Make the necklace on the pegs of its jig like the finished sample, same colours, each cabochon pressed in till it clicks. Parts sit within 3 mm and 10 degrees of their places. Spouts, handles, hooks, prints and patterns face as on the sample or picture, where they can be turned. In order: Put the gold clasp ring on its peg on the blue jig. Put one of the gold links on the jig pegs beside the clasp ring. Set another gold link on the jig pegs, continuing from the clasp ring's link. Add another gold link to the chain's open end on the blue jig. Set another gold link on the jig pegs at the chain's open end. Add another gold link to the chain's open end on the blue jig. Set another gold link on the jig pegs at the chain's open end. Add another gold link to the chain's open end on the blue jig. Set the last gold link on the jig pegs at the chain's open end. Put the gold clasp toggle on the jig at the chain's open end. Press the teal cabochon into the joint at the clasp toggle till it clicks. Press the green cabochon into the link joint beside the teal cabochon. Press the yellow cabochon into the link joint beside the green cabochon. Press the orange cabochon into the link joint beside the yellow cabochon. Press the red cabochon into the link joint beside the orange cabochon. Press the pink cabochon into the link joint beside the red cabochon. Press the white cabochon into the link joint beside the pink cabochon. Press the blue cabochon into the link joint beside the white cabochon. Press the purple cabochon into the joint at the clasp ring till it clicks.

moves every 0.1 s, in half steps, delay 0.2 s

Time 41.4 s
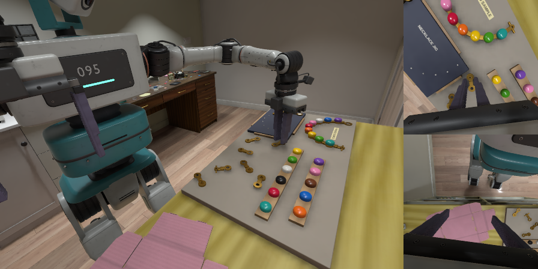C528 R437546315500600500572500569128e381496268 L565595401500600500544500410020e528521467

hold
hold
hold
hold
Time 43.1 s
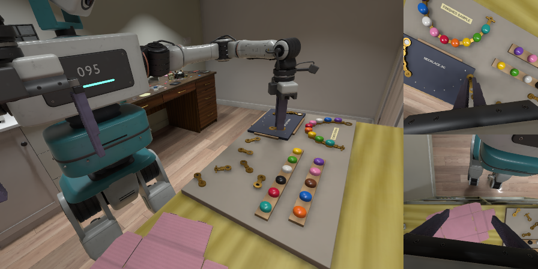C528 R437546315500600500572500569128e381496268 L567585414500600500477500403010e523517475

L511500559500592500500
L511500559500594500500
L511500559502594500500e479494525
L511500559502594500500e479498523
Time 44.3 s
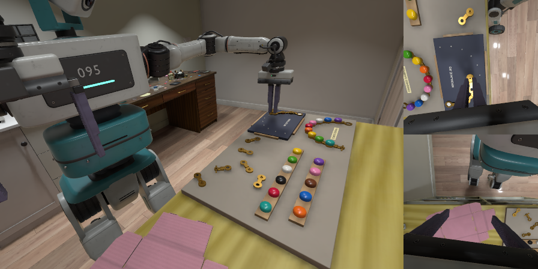C528 R437546315500600500572500569128e381496268 L574585453500600500429500570010e508512489

L506512530502548500500e496504504
L505516518500530500500e498504502
L502516508500516500500e498504502
L500514504
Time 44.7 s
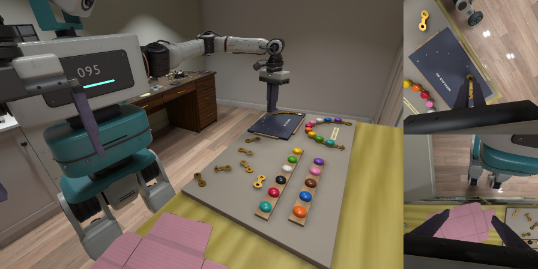C528 R437546315500600500572500569128e381496268 L575588460500600500460500592010e507512490

L500508500
hold
hold
hold
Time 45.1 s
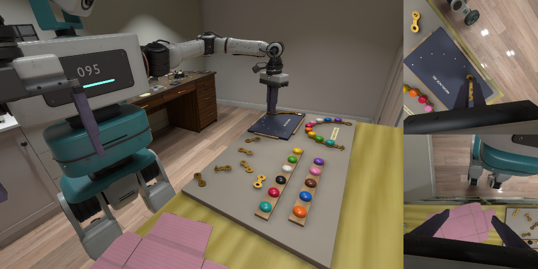C528 R437546315500600500572500569128e381496268 L575590460500600500463500593010e507512490

hold
L500504498
L500508498500498500500
L500510500
L500508500
L498508500
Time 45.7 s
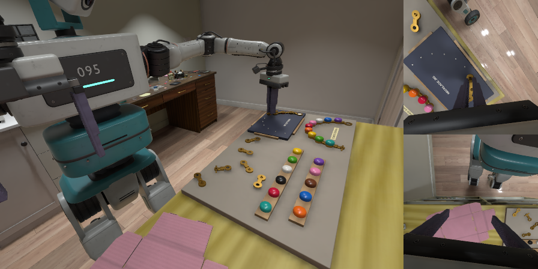C528 R437546315500600500572500569128e381496268 L575591460500600500462500592010e507512489

L498508500
hold
L500502500
hold
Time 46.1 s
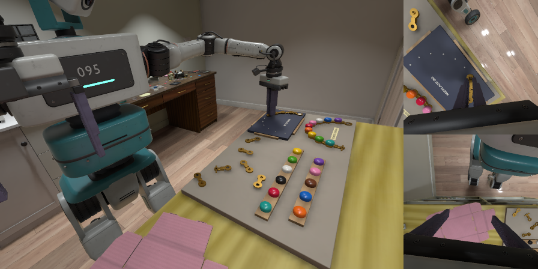C528 R437546315500600500572500569128e381496268 L575593460500600500462500592010e507512489

hold
L500500500500500500510
hold
hold
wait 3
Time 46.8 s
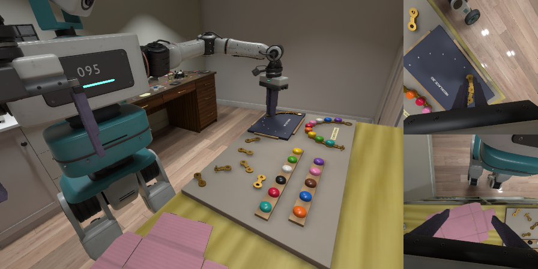C528 R437546315500600500572500569128e381496268 L575593460500600500462500592020e507512489

L500496500
L500488500
L500476500
L500468500
L498472496500502500500
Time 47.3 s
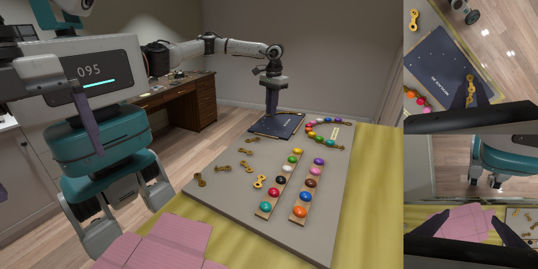C528 R437546315500600500572500569128e381496268 L575591460500600500462500592020e507512490

L491482485500508500500
L474490462500520500500
L454496433500534500500
L437500408500548500500
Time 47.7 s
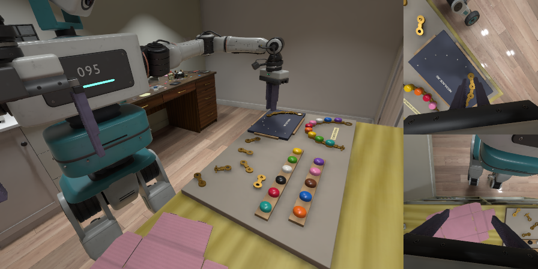C528 R437546315500600500572500569128e381496268 L574586458500600500466500594020e506512490

L426500392500556500500
L421500385500560502500e519514489
L421500383500562502500
L421500381498562502500
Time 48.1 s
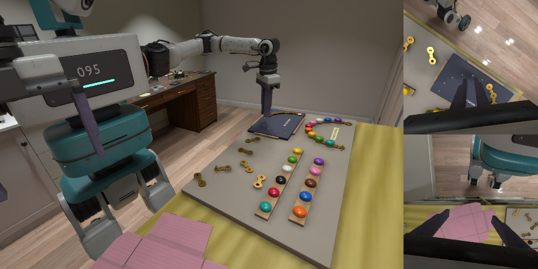C528 R437546315500600500572500569128e381496268 L559585437501600501503499600020e507512489

L419502383498560502500
L422502387500558502500
L428504394500556502500
L443508415498544502500
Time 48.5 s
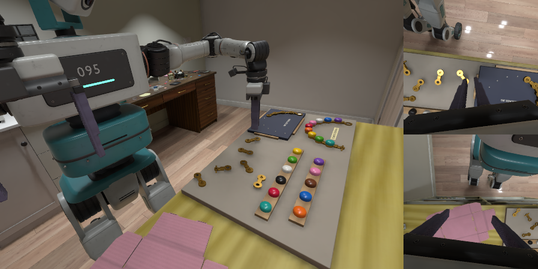C528 R437546315500600500572500569128e381496268 L541586411501600500548499588020e518516480

L461512444498528502500
L480512471500516502500
L493510490
L500508498498500500500
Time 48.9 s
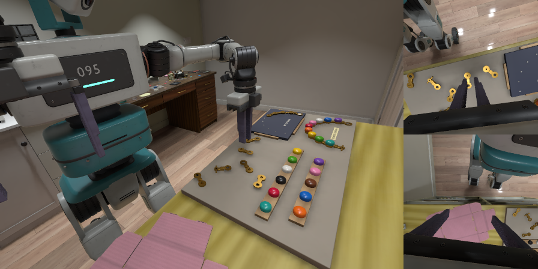C528 R437546315500600500572500569128e381496268 L530587395500600500572500570020e527520469

hold
hold
hold
L500510500
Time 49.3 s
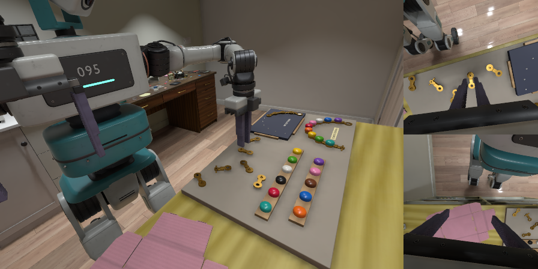C528 R437546315500600500572500569128e381496268 L530589394500600500572500569020e527520469

L500520502
L502526502
L502526500
L500520500
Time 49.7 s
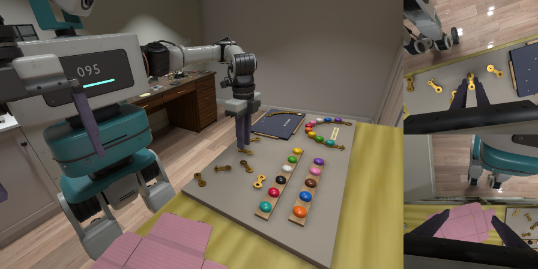C528 R437546315500600500572500569128e381496268 L530592394500600500572500569020e526520469

L500514500500500500480
hold
hold
hold
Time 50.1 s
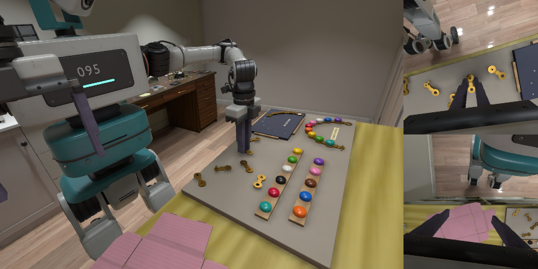C528 R437546315500600500572500569128e381496268 L530596394500600500572500569020e527521469

hold
hold
L500498500
L500488500
L500478500
